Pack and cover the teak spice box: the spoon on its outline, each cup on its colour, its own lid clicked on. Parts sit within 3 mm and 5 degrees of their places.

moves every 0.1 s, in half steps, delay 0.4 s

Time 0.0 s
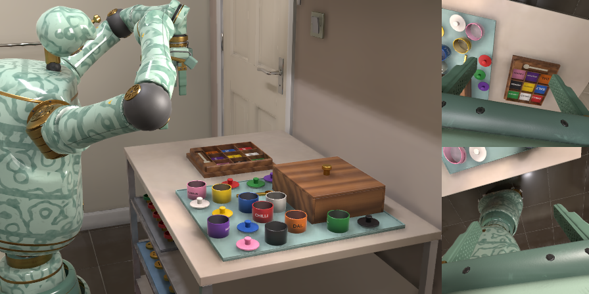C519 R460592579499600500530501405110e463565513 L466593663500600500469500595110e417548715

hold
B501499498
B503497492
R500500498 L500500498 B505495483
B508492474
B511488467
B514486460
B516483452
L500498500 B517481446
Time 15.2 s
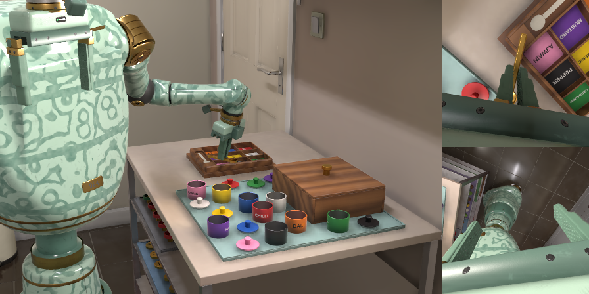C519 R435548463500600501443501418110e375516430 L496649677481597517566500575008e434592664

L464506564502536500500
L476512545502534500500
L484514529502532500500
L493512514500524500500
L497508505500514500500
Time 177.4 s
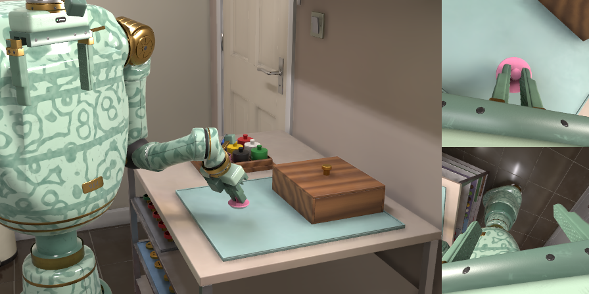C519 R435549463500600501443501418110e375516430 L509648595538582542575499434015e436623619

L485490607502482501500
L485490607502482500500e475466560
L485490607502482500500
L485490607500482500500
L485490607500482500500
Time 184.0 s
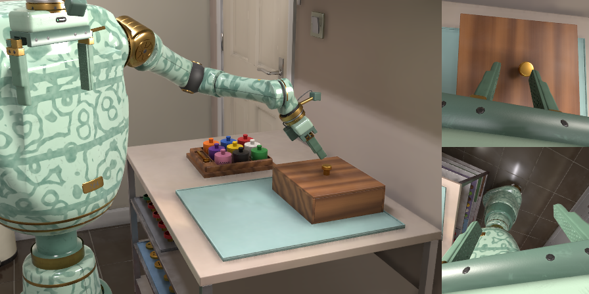C519 R435549463500600501443501418110e375516430 L570631625557582507512500401044e478581661

hold
hold
L498526499
L498552499500502500500
L498556499
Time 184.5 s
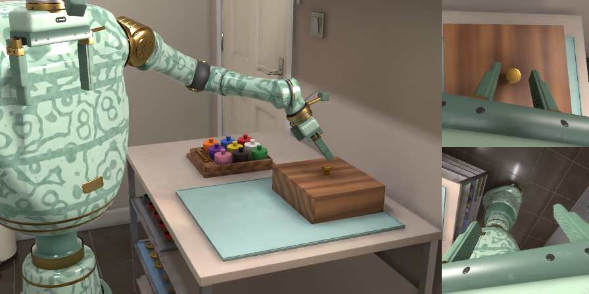C519 R435548463500600501443501418110e375516430 L572630623557582504507500400044e481580660

L500544500
L500524500e496518491
Le497510495
hold
hold
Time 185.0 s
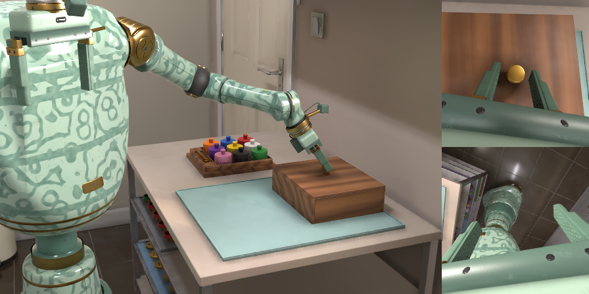C519 R435548463500600501443501418110e375516430 L572641622557582504506500400044e480585658

L498500500500500500460
L498498500500500500460
L500498500500500500463
hold
L500494500
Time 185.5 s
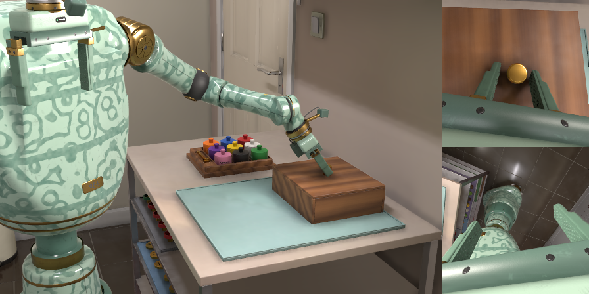C519 R435549463500600501443501418110e375516430 L572642622557582504506500400027e479587657

L500470502500496500500
L499440502500490500500
L495426505500478498500
L489426513500470500500e509484504
L478438530500466500500
L465454550500464498500
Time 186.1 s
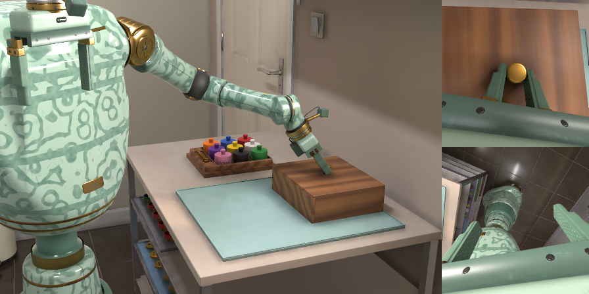C519 R435548463500600501443501418110e375516430 L572637623557582506510500401027e480584658

L449468570500464500500
L437476581500466500500e442516522
L433482588502466500500e432526518
L431486589502466500500e432526515
L433488586502464500500
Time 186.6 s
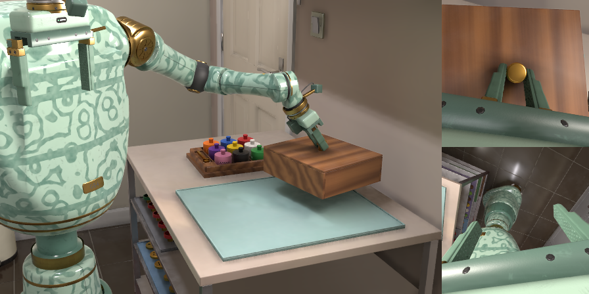C519 R435549463500600501443501418110e375516430 L566624631553582521538499408027e477581662

L434488586502462500500
L433488586502462500500
L433490586502464500500
L432490584502464500500
L432488584502462500500
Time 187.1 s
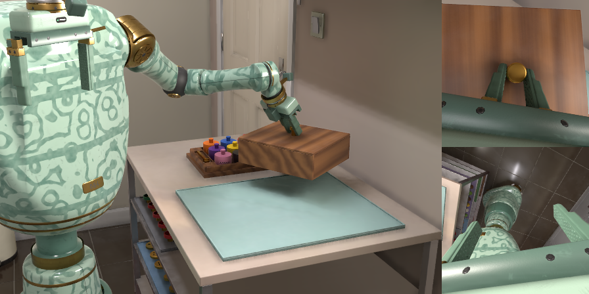C519 R435548463500600501443501418110e375516430 L549621654543582537566500425027e460587666

L430488585500462500500e456512496
L430488583500462500500e457512494
L430488585502464500500
L430490585502466500500
L428494585502466501500
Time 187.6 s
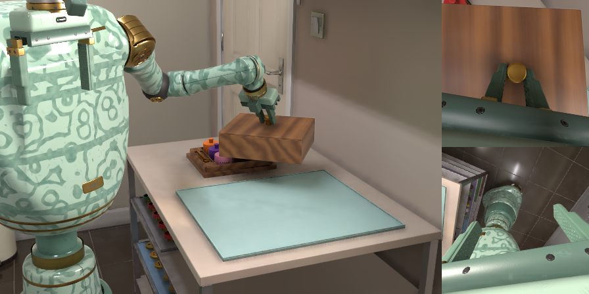C519 R435548463500600501443501418110e375516430 L531619677528582550588500452027e446590666

L433498578502466501500
L445506561502468500500
L459510543502470500500
L477510522500476502500
L492506508500484500500
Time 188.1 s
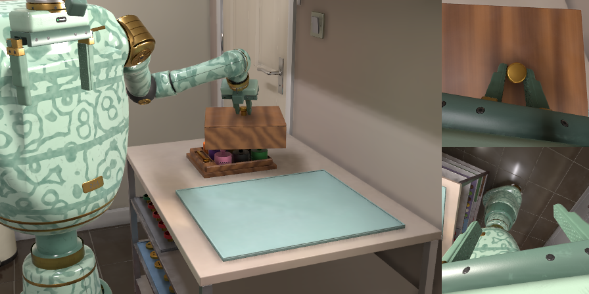C519 R435548463500600501443501418110e375516430 L513618699510582556598500483027e436591666

L498502500502492500500
hold
hold
hold
L499518496495500497500
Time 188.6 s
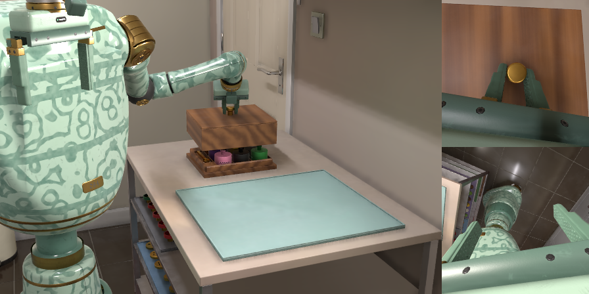C519 R435548463500600501443501418110e375516430 L505621708497582557600500505027e437592665

L498542492493498496500
L497548495
L499544496498498500500
L500536498
L498528499
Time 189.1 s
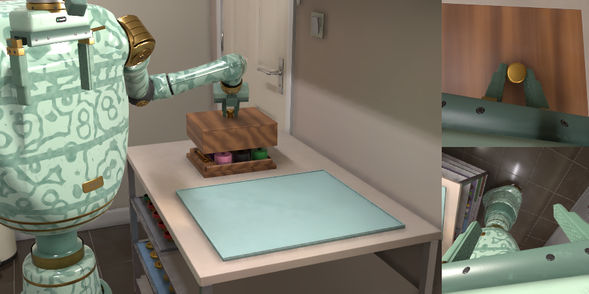C519 R435548463500600501443501418110e375516430 L505626707498584555600498506027e436593664

L498522499
L500518498
L500514498
L500510498
L500504498
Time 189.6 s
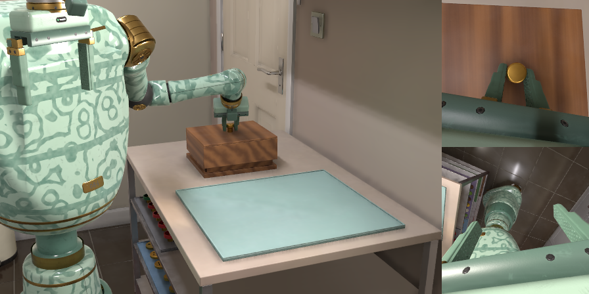C519 R435548463500600501443501418110e375516430 L505637707498584554600499507027e435595663

hold
hold
L500500498500500498523
hold
hold
L498500500
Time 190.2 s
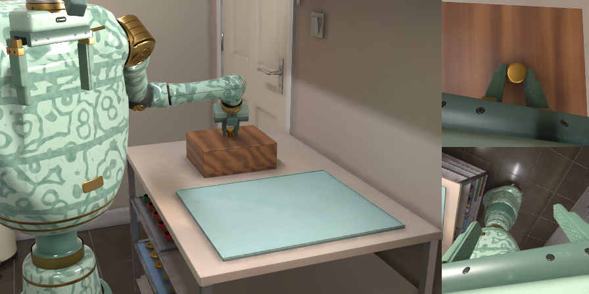C519 R435548463500600501443501418110e375516430 L505639707497584554600499507027e436595662

L499486502e500504498
L500460500
L498436500508500500500
L497422503521500503500
L485422496530500503500
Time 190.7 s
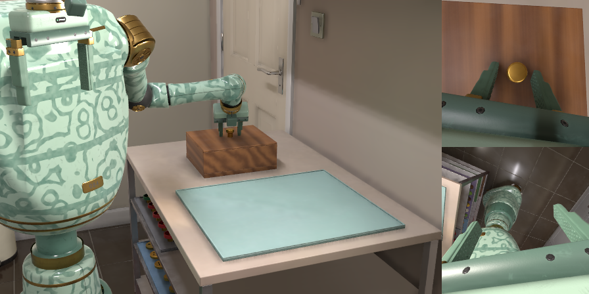C519 R435549463500600501443501418110e375516430 L505637707498584554600498507050e435595662

L469430481532498505500
L455442466532498505500
L444452456532498505500
L446464457528500504500
L459474467521500503500
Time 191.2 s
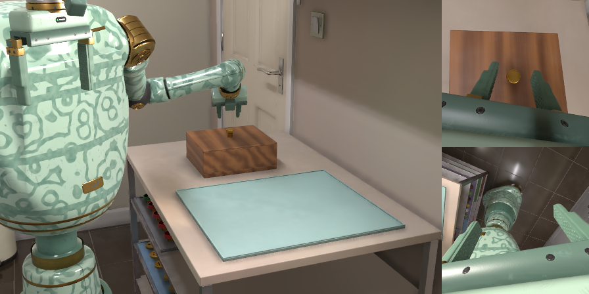C519 R435548463500600501443501418110e375516430 L502620705497573569600499506050e433594663

L474486479513498503500
L488496493
hold
hold
L500500500
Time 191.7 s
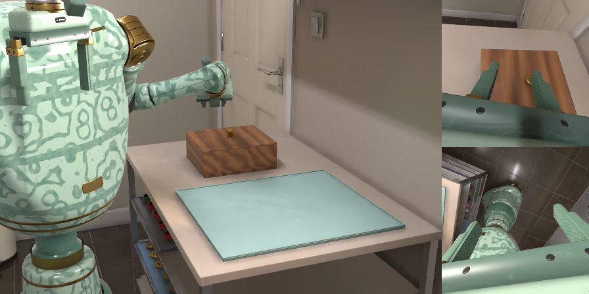C519 R435548463500600501443501418110e375516430 L491610695495556583600499506050e424598657

hold
hold
hold
hold
hold
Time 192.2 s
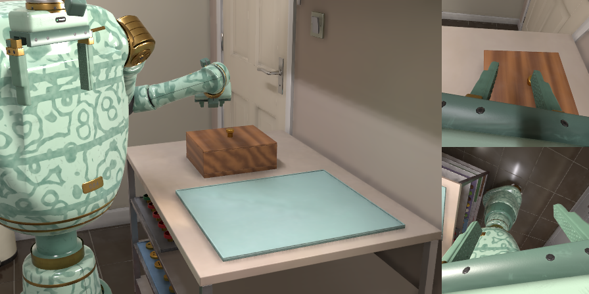C519 R435548463500600501443501418110e375516430 L490610695495555583600500507050e424599657

hold
hold
hold
hold
hold
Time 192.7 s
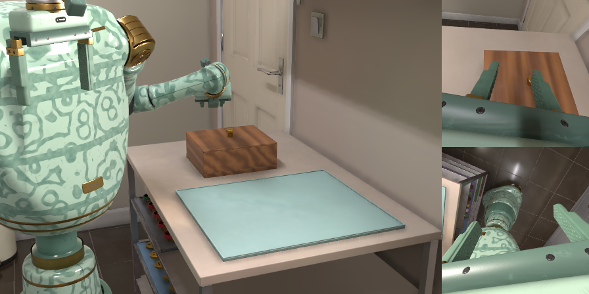C519 R435548463500600501443501418110e375516430 L490610695495555583600500507050e424599657

done
